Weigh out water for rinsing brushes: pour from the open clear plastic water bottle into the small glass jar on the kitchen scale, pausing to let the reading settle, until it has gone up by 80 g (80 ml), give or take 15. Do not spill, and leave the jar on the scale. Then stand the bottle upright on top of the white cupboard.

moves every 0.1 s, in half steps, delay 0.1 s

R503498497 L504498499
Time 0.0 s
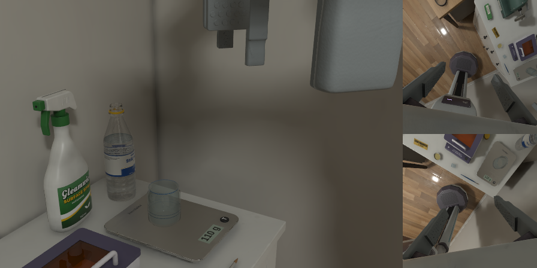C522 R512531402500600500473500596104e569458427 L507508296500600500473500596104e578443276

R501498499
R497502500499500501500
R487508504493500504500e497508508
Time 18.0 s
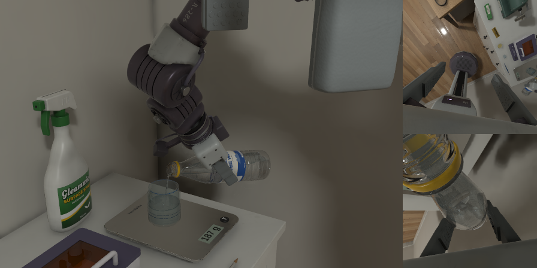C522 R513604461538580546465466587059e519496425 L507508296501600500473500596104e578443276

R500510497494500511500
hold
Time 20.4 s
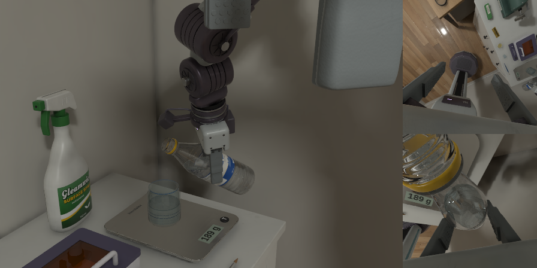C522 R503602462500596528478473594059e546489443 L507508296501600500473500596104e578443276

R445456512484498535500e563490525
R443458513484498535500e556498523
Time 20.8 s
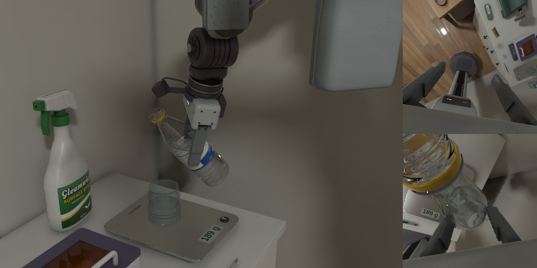C522 R493595464479596517482479596059e556488447 L507508297501600500473500596104e578443276

R438468516483498537500e534522520
R433472518481498535500
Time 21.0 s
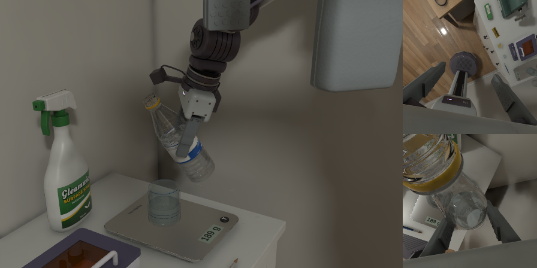C522 R484592466464593509484484597059e563490450 L507508297501600500473500596104e578443276

R430476517483498534500
R425484520484498535500
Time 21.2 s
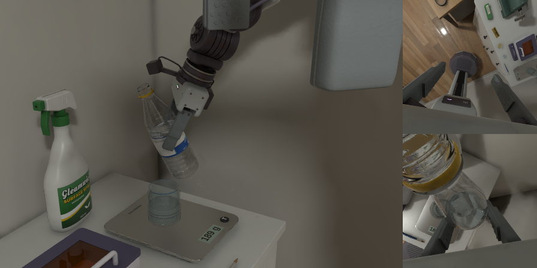C522 R477590468453588503485489598059e564493452 L507508297501600500473500596104e578443276

R419492520483500537500
R416504523481500535500
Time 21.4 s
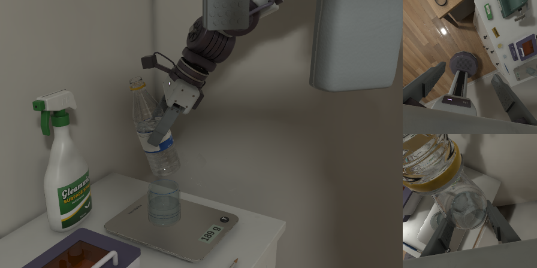C522 R469589471443582498485493599059e564500454 L507508296501600500473500596104e578443276

R416514523484498532500
R430530520488498525500
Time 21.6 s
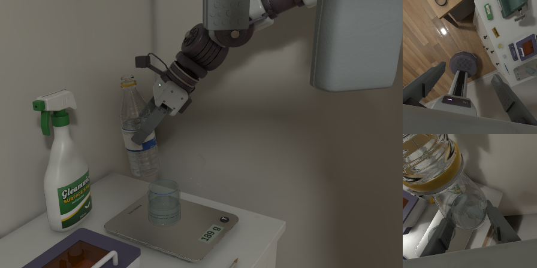C522 R460591473434575492485497599059e562509456 L507508297500600500473500596104e578443276

R449540513493500518500
R473546507496500510500
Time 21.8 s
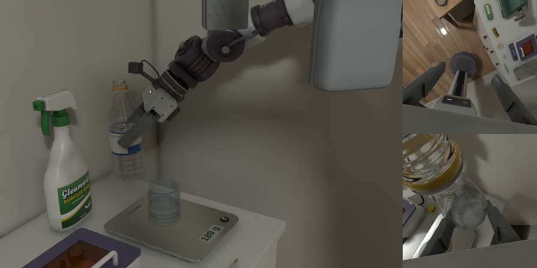C522 R454595475429570489485500599059e558517456 L507508297501600500473501596104e578443276

R491546503
R503540500
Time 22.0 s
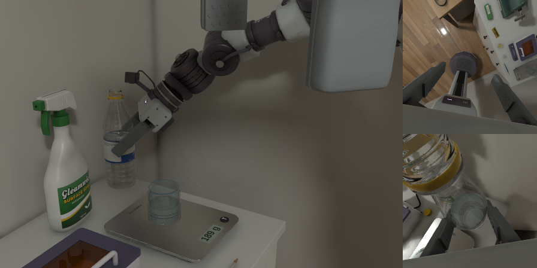C522 R453599476428569489484500599059e557520456 L507508297501600500473501596104e578443276

R504532499
R504520499
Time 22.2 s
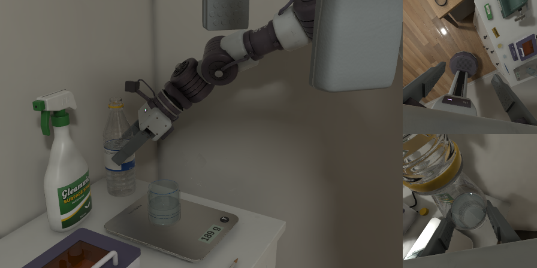C522 R453604476428569489485500599059e556524456 L507508296500600500473500596104e578443276

R504512499
hold
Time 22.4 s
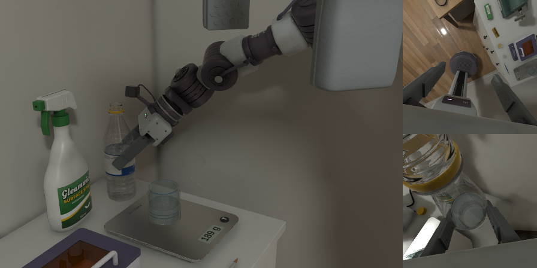C522 R453606476428569489485500599059e555526456 L507508297501600500473500596104e578443276

hold
hold
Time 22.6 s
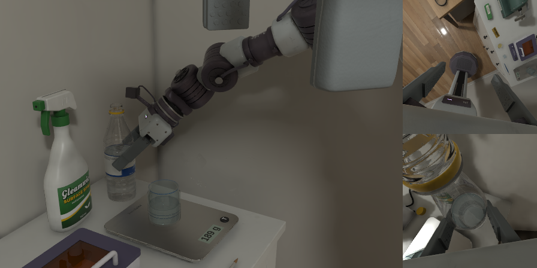C522 R453606476428569489485500599059e555526456 L507508296500600500473500596104e578443276

hold
R503500497500500500533
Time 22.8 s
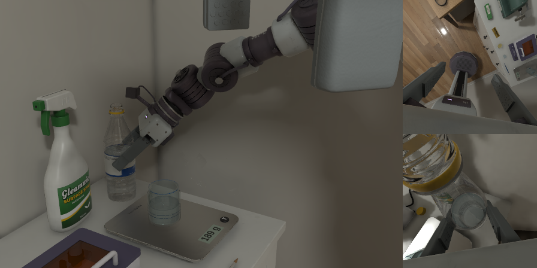C522 R453606476428569489485500599059e555526456 L507508296501600500473500596104e578443276

hold
hold
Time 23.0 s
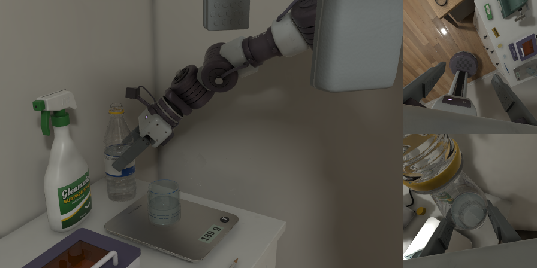C522 R453606476428569489485500599064e555526456 L507508296501600500473500596104e578443276

R504496499
hold
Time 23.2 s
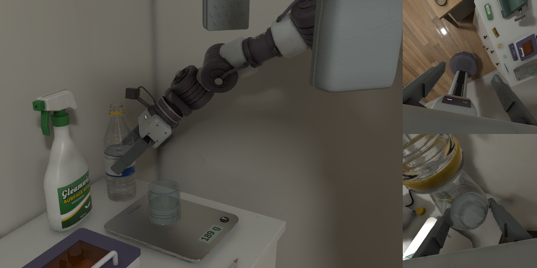C522 R453606476428569489485500599081e555526456 L507508296501600500473500596104e578443276

hold
hold
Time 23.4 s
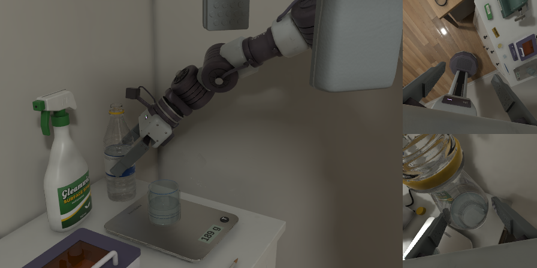C522 R453606476428569489485500599092e555526456 L507508296501600500473500596104e578443276

hold
R507494499
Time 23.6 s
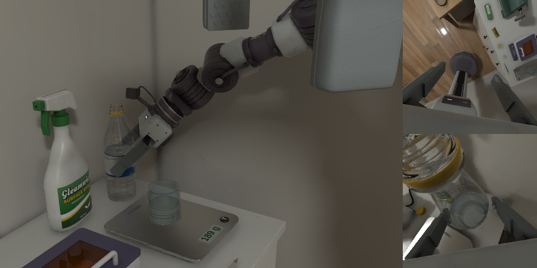C522 R453606476428569489485500599092e555526456 L507508296501600500473500596104e578443276

R513488499
R524476502
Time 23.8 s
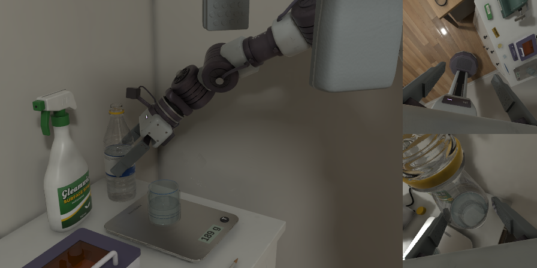C522 R453605476428569489485500599092e556524456 L507508297501600500473501596104e578443276

R538464505
R551450506
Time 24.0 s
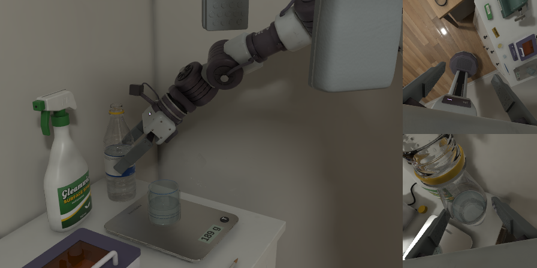C522 R457602476428569489485500599092e558520456 L507508297501600500473501596104e578443276

R562442506
R564434508
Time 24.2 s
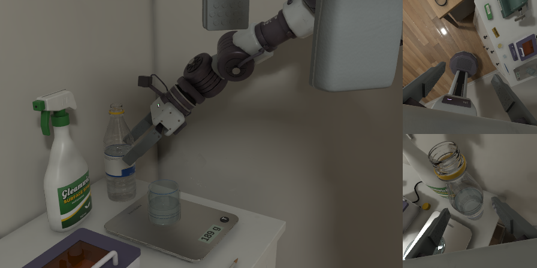C522 R462597477428569489485500599092e561512456 L507508296501600500473501596104e578443276

R558428508
R551422506
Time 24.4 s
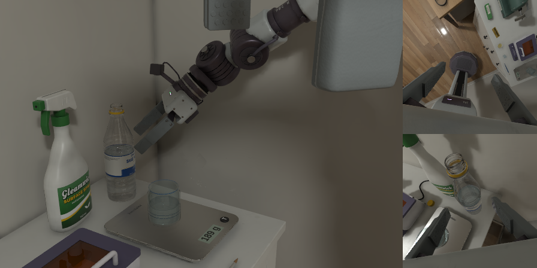C522 R468590478428569489485500599092e566504456 L507508296501600500473500596104e578443276

R541418505
R534420503
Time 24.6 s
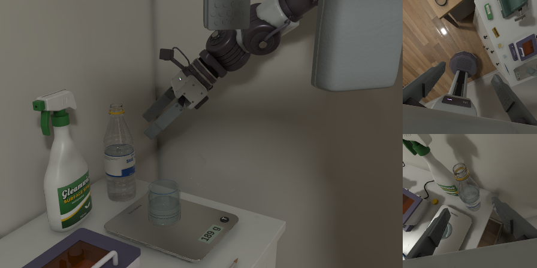C522 R472582479428569489485500599092e570498455 L507508296501600500473500596104e578443276

R530424502e526452486
R523442500e519464488
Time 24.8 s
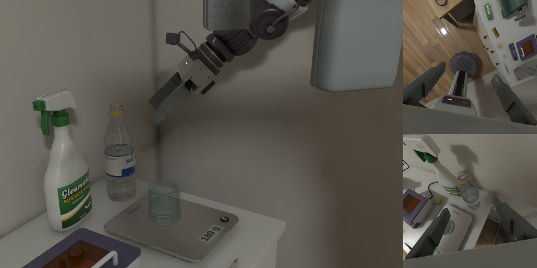C522 R475575479428568489485500599092e573492453 L507508296501600500473500596104e578443276

R517460500e509478492
R508476500
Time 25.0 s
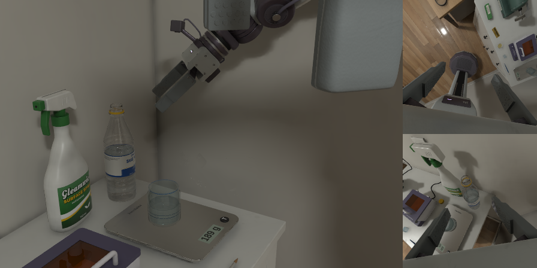C522 R477570479428569489485500599092e575489452 L507508296501600500473500596104e578443276

hold
hold
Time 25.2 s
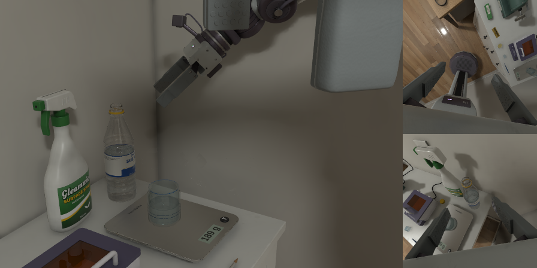C522 R477569479428569489485500599092e575488452 L507508296501600500473500596104e578443276

hold
hold
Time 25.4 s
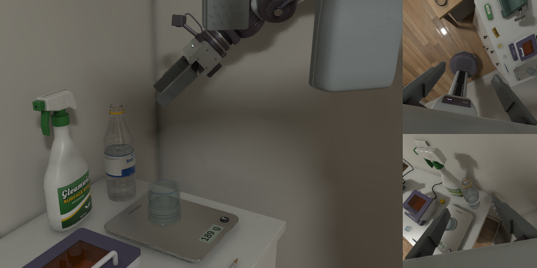C522 R477569479428569489485500599092e575488452 L507508297501600500473501596104e578443276

hold
hold
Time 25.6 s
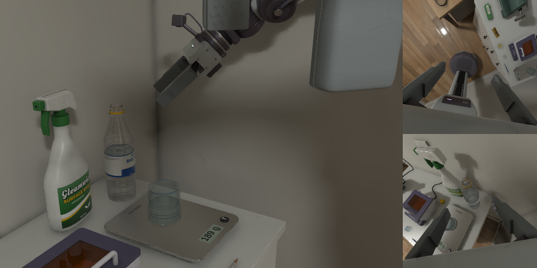C522 R477569479428569489485500599092e575488452 L507508296501600500473500596104e578443276

hold
hold
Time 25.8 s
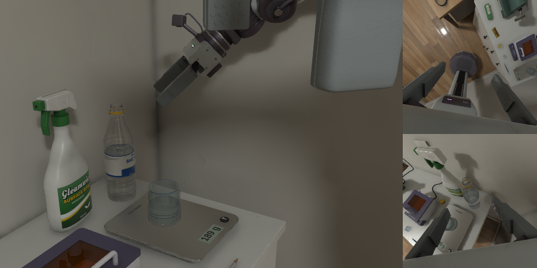C522 R477569479428569489485500599092e575488452 L507508296501600500473500596104e578443276

hold
hold
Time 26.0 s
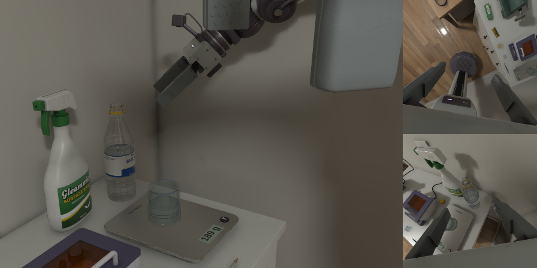C522 R477569479428569489485500599092e575488452 L507508296501600500473500596104e578443276

hold
hold
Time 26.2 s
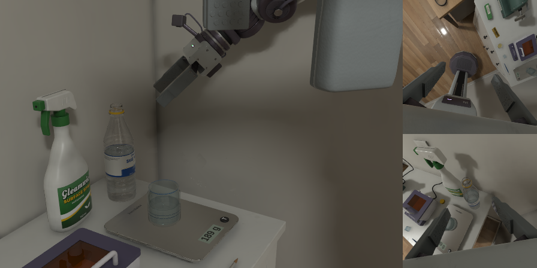C522 R477569479428569489485500599092e575488452 L507508296501600500473500596104e578443276

hold
hold
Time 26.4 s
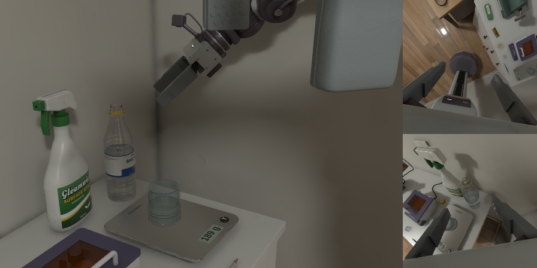C522 R477569479428569489485500599092e575488452 L507508296501600500473500596104e578443276

hold
hold
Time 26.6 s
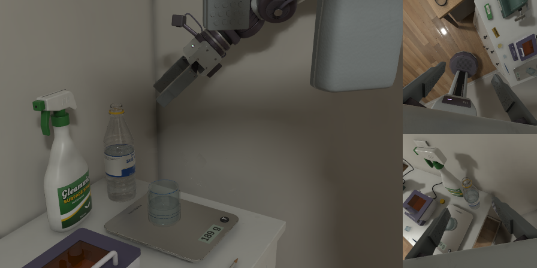C522 R477569479428569489485500599092e575488452 L507508296501600500473500596104e578443276

done
